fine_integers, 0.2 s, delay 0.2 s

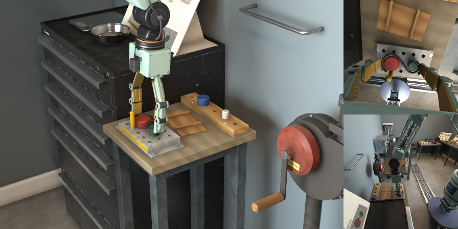R 746 -1 30, -10 0 -100, 0 -100 0, 133. Camera -7 -1423 858, 45 77 -45, 85 -52 -3
74607,-63,3035,31336,-37,-1521,13253

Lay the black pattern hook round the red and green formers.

74533,-84,1877,31373,-69,-35,12307
